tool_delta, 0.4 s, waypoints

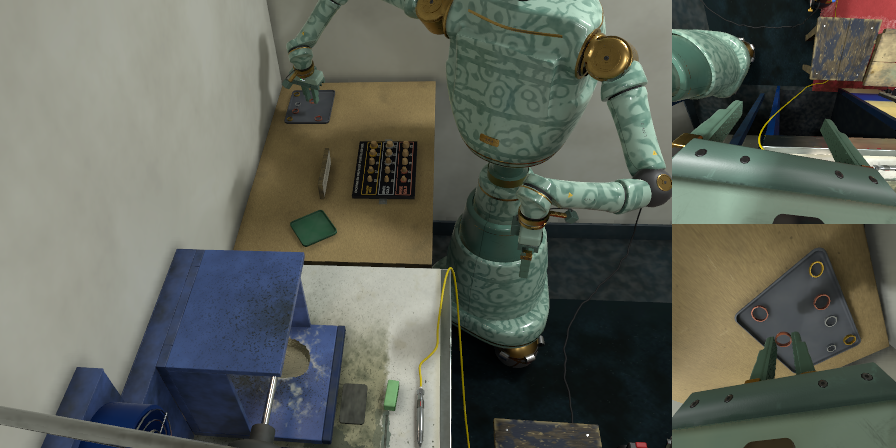R -208 1290 1846, 7 99 14, -87 -1 50, 22. L 348 1219 1022, 1 100 0, -31 0 -95, 110. Base. Camera 1358, -7 72 69, 100 10 0

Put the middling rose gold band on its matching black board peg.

R542358489500500501478 L500500500 B500500500
